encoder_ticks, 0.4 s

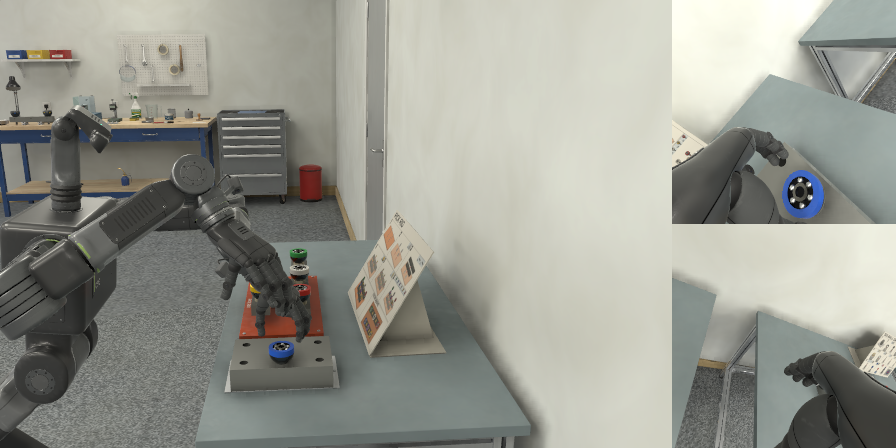R joints 134 71 -96 101 -103 96 -127, 474 -432 321, 0 0 -100, 88 -47 0, 96, tips 15 -12 123, 21 106 124, 4 106 125, -13 107 122, -28 104 102. L joints 98 0 -88 85 57 -77 69, 507 -151 125, 0 0 -100, -94 34 0, 74, tips 15 -2 124, 24 -91 125, 6 -91 126, -10 -41 66, -21 -39 60. Torso joints 225. Base. Camera 535 -1391 706, 7 96 -26, 100 -8 -1
3577,2856,950,3196,875,3140,597,96,15,-12,123,21,106,124,4,106,125,-13,107,122,-28,104,102,3161,2044,1042,3017,2696,1171,2838,74,15,-2,124,24,-91,125,6,-91,126,-10,-41,66,-21,-39,60,225,0,0,2048

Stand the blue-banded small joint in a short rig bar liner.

3577,2856,950,3196,875,3140,597,96,15,-12,123,21,106,124,4,106,125,-13,107,122,-28,104,102,3122,2043,1017,3016,2655,1194,2855,61,15,-10,124,24,-82,125,6,-83,126,-10,-41,66,-21,-39,60,225,0,0,2048
